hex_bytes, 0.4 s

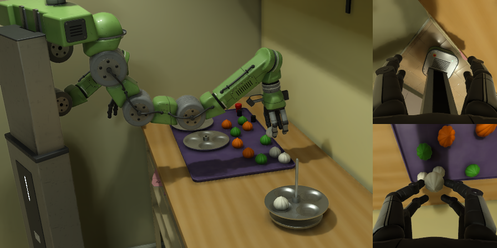R 273 700 1595, 14 99 3, -13 -1 99, 36, tips 19 -27 146, 18 25 146, -18 20 145, -18 -22 145. L -303 762 1958, 0 100 0, 83 0 -56, 126, tips 18 74 147, 18 -74 147, -18 -74 147, -18 74 147. Base. Camera 1663, -2 38 92, 100 6 0

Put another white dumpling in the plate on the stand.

7BA3687AE82C7F68CBD5A800800800800800800800800800800800800800800800800800800000800800800800800800800800800800800800800800800
